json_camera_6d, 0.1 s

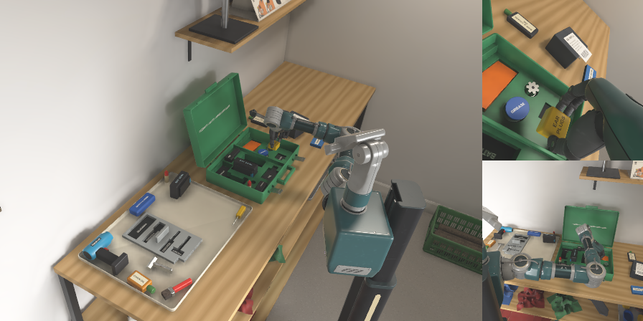R 153 -82 1965, -7 78 62, 47 -52 72, 37, tips 15 19 124, 23 71 125, 6 71 125, -10 42 56, -22 42 51. Base. Camera 1284, 7 -78 -62
{"arm": {"position": [0.153, -0.082, 1.965], "rotation": [-0.879, -0.344, 0.331, 0.471, -0.516, 0.715], "gripper": 0.037, "thumb": [0.015, 0.019, 0.124], "index": [0.023, 0.071, 0.125], "middle": [0.006, 0.071, 0.125], "ring": [-0.010, 0.042, 0.056], "little": [-0.022, 0.042, 0.051]}, "base": [0.000, 0.000, 0.000]}

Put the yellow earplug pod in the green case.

{"arm": {"position": [0.191, -0.092, 2.004], "rotation": [-0.880, -0.344, 0.327, 0.469, -0.521, 0.713], "gripper": 0.022, "thumb": [0.015, 0.041, 0.119], "index": [0.022, 0.060, 0.122], "middle": [0.005, 0.059, 0.121], "ring": [-0.010, 0.043, 0.056], "little": [-0.021, 0.041, 0.052]}, "base": [0.000, 0.000, 0.000]}
